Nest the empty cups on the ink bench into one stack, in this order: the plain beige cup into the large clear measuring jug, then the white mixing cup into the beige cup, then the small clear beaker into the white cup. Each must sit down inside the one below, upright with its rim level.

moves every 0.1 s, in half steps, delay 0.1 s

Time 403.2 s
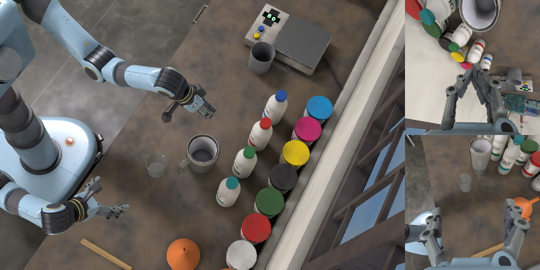C567 R458866352555567550567500426104e370872358 L532851413555583496459532585000e445846454

L448548480488484529500
L447554478489482531500
L447556478488482532500
L444558477487482531500
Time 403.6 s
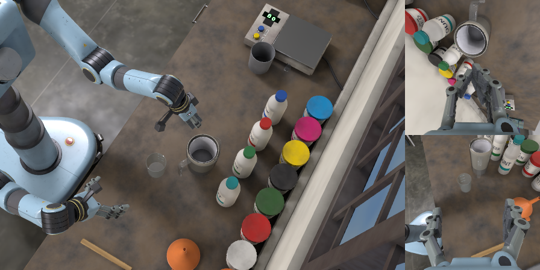C567 R458866352555567550567500426104e370872358 L521862408537593494442528577000e444847453

L444560477487482531500
L444562477488484532500
L447562478488484532500
L448562480487484531500
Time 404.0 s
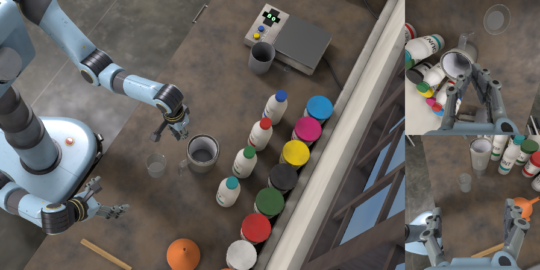C567 R458866352555567550567500426104e370872358 L509875403516598489427519566000e442850453

L451560480487484528500
L453558481488486525500
L458556480489486524500
L463552484490488521500
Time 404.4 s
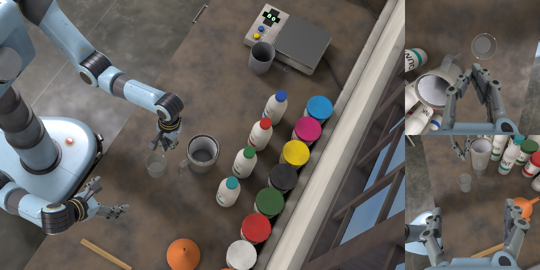C567 R458866352555567550567500426104e370872358 L499888398497598481417509556000e439855455

L468546488492490517500
L479530494495494511500
L492512498
hold
